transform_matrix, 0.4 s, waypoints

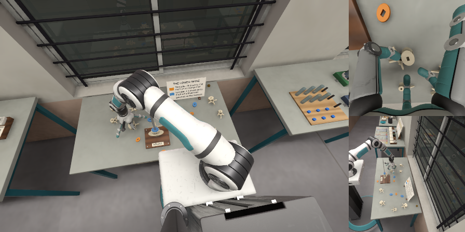R 492 417 56, 0 0 -100, 86 52 0, 53, tips 0 -34 136, 113 -36 129, 20 28 136, -20 28 136, -113 -37 129. Base. Camera 6 179 981, 47 -8 -88, -16 -99 0
matrix: -0.517 0.856 -0.004 0.492 0.856 0.517 -0.002 0.417 0.000 -0.005 -1.000 0.056; gripper: 0.053; thumb: 0.000 -0.034 0.136; index: 0.113 -0.036 0.129; middle: 0.020 0.028 0.136; ring: -0.020 0.028 0.136; little: -0.113 -0.037 0.129
base: 0.000 0.000 0.000

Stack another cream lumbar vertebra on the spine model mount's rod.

matrix: -0.503 0.864 0.001 0.490 0.864 0.503 -0.006 0.417 -0.006 -0.002 -1.000 0.012; gripper: 0.054; index: 0.112 -0.036 0.130; middle: 0.021 0.028 0.136; ring: -0.021 0.028 0.136; little: -0.113 -0.037 0.128
